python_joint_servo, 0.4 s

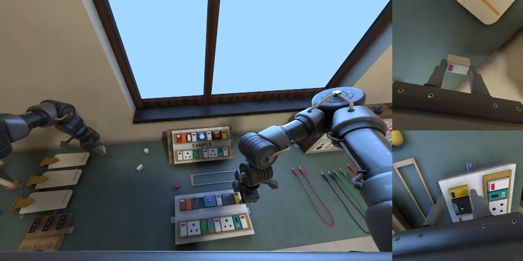R joints 85 22 -118 133 -70 -23 102, 330 -179 90, 0 0 -100, -99 -11 0, 50. L joints 80 49 -108 56 -60 14 37, 576 516 63, 7 -12 -99, 90 44 1, 43. Torso joints 791. Base. Head 0 48. Camera 130 1 706, 67 0 -74, 0 -100 0
right.servo_j([1.491, 0.389, -2.057, 2.327, -1.228, -0.400, 1.775])
right.gripper.move(0.050)
left.servo_j([1.393, 0.847, -1.878, 0.973, -1.047, 0.249, 0.653])
left.gripper.move(0.043)
torso.move(0.791)
base.move(0.000, 0.000, 0.000)
head.move(0.001, 0.837)

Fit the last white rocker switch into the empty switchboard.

right.servo_j([1.610, 0.698, -2.073, 2.346, -1.196, -0.300, 1.473])
left.servo_j([1.517, 0.886, -1.940, 1.485, -1.102, 0.127, 0.389])
left.gripper.move(0.039)
head.move(0.000, 0.837)
